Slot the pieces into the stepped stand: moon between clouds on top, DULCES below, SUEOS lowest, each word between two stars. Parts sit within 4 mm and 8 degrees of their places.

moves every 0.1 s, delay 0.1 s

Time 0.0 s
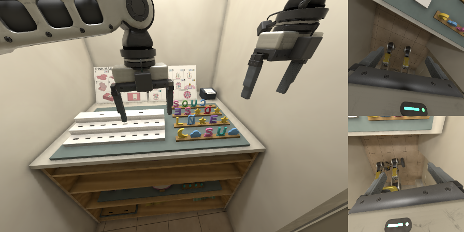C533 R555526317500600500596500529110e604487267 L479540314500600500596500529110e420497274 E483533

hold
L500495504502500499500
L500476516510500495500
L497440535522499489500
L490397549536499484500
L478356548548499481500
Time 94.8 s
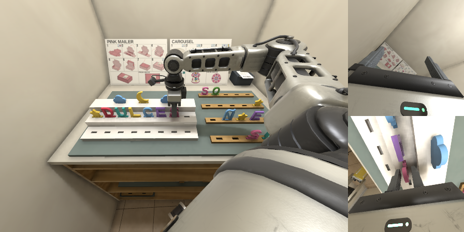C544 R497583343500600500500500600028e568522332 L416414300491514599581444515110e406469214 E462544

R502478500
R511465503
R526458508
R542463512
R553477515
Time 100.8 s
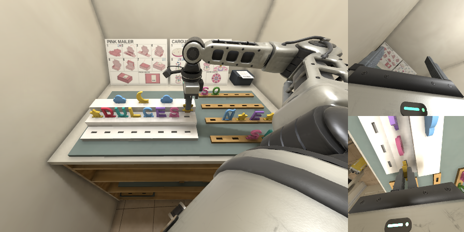C544 R511576343500600500500500600009e581522325 L416414300491514599581444515110e407469214 E462544

R500502500
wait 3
R500500500
hold
hold
R500510500
R500518500
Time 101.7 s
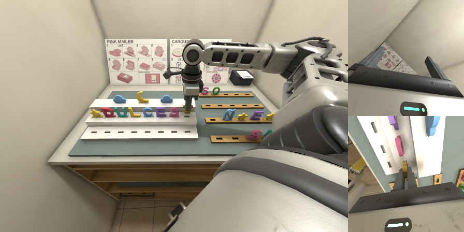C544 R511576343500600500500500600009e581523325 L416414300491514599581444515110e406469214 E462544

R501519500
R500514500
R500509500
R500505500
hold
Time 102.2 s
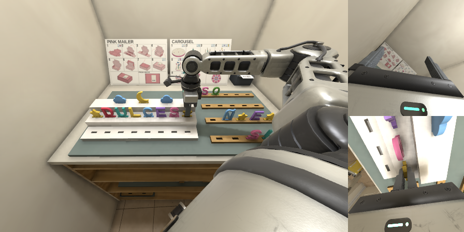C544 R512584343500600500500500600009e581524325 L416414300491514599581444515110e406469214 E462544

hold
R500501500500500500519
hold
hold
hold
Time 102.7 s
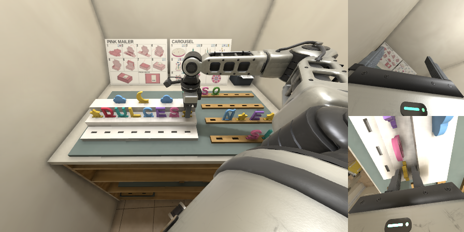C544 R511585343500600500500500600028e581524325 L416414300491514599581444515110e406469214 E462544

R502492500
R504478500
R516469501500500501500
R536468502500500502500
R553477504500500502500
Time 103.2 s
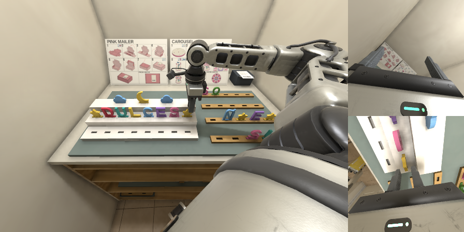C544 R519573344499600500500500600028e588524319 L415414300491514599581444515110e407469214 E462544

R562489504500500502500
R564498504500500502500
R565503504500500502500e529518454
R564508504500500502500
R563511504500500502500
